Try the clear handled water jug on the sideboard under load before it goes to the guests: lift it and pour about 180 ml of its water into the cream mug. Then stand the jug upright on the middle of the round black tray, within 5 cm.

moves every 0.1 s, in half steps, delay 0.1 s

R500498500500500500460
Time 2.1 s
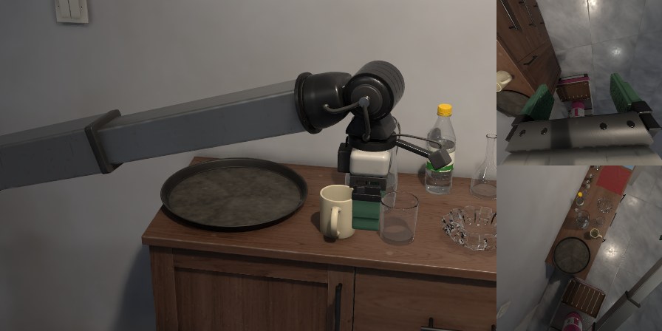C526 R546652526500600500479500402094e525610536

R502500511500498498460
R508502528501494496460
R515506554499486494463
R521508574500482490500
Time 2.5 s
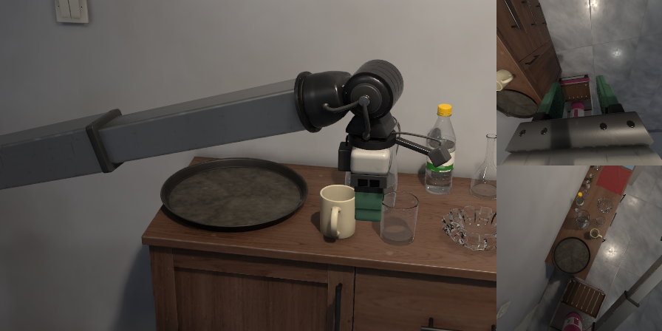C526 R547653530502600500481501402046e525611538

R525508593501478488500
R527508604501476488500
R529506611501476488500
R529506611501476488500
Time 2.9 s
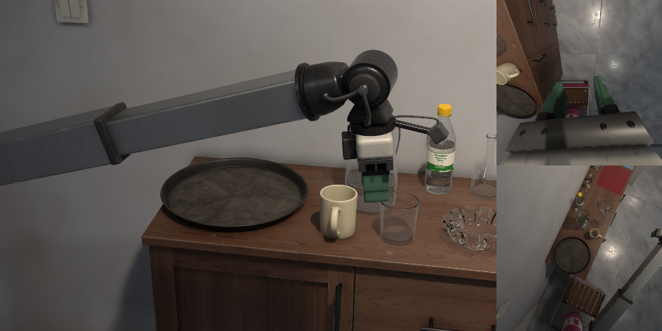C526 R552655549509600501497502400046e525613554

R529502611501476488500
R527500610501478488500
R527496612500478490500
R525494610502478492500
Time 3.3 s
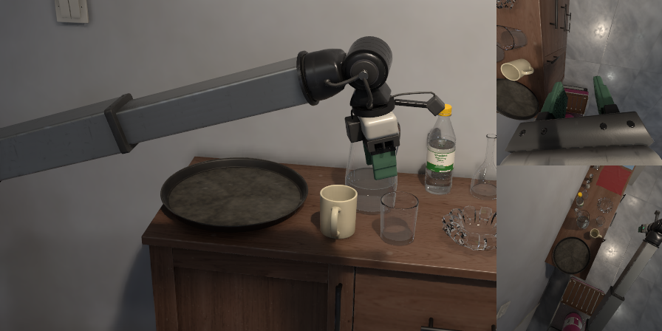C526 R557656571517598504513501401046e526614574

R527494610502480492500
R527494610502480492500
R525492612501480494500
R525490612501482494500
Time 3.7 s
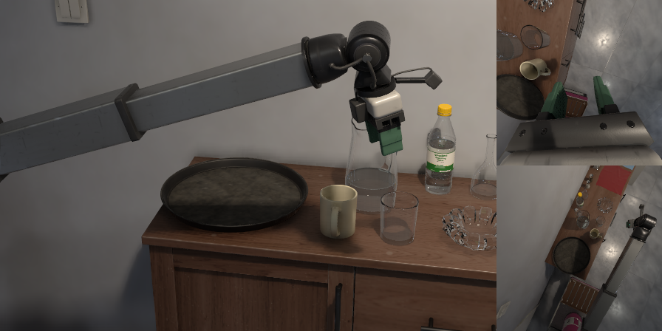C526 R562655594522597507528501404046e528614593

R525492610501482496500
R525494610501482496500
R525496610501482496500
R523498609501482496500
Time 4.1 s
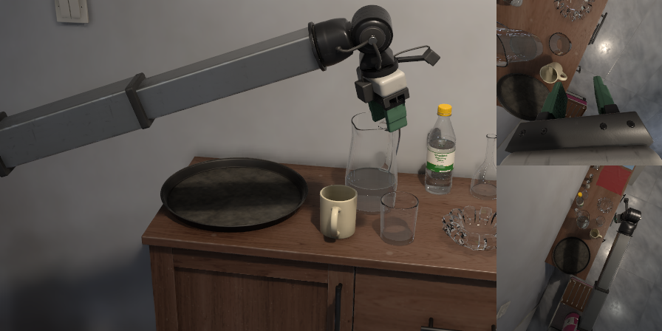C526 R567654617523597510540500408046e532613613

R525500610500480498500
R525502612500480498500
R523506609500482498500
R523510609500482500500
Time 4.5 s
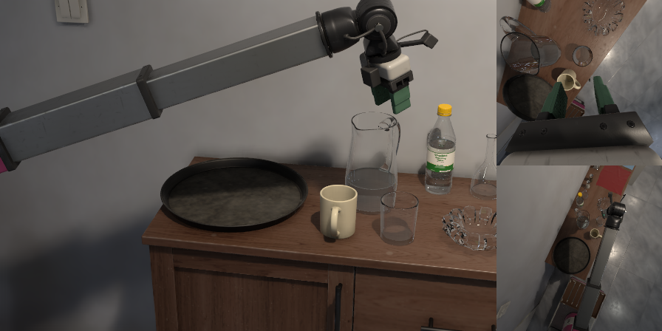C526 R572654640523596513552499415046e536614632

R524514607502482500500
R524520607502480500500
R522526607500480500500
R522530605500480500500
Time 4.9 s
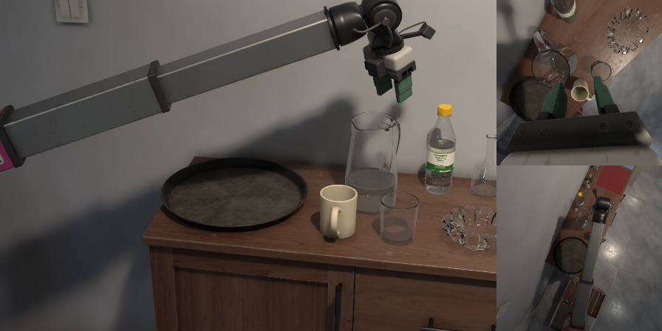C526 R576658662521596517563499422046e541617651

R521536603500482500500
R522540599500482500500
R520542596500482500500
R520542588502482502500
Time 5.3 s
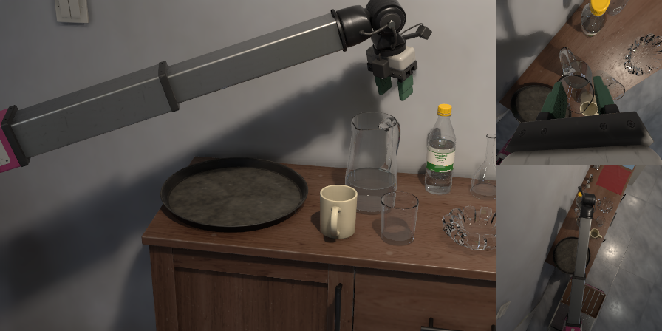C526 R580665680519596518571499430046e547623669

R515538571502486502500
R511528552500490500500
R505516532500494500500
hold
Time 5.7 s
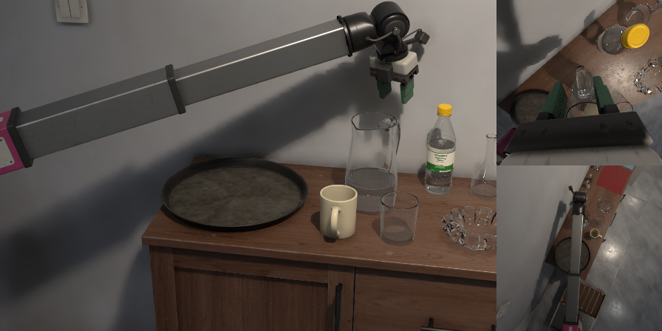C526 R583673697516597520578500438046e551631683

hold
hold
R498498498
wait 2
R499496496
hold
